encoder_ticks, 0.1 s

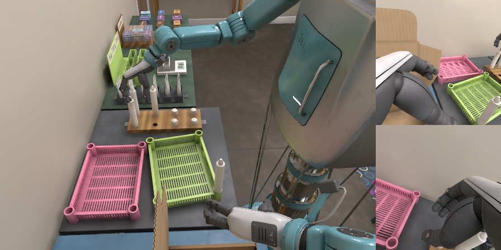R joints 33 29 -35 87 29 -58 47, 561 -196 208, 6 33 -94, 99 -17 0, 36, tips 15 21 124, 21 72 126, 4 72 125. L joints -31 28 23 128 78 -59 10, 296 251 265, 1 -74 -67, -100 -1 -1, 96, tips 15 12 123, 21 -106 124, 4 -106 125. Torso joints 488. Base. Camera 402 525 742, -2 -74 -68, -100 4 -1
2418,2376,1655,3035,2377,1383,2582,36,15,21,124,21,72,126,4,72,125,1694,2368,2310,3504,2934,1371,2162,96,15,12,123,21,-106,124,4,-106,125,488,0,0,2048

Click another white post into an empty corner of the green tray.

2442,2390,1672,2925,2433,1449,2513,36,15,21,125,21,71,126,4,72,125,1695,2368,2310,3503,2934,1371,2162,96,15,12,123,21,-106,124,4,-106,125,488,0,0,2048
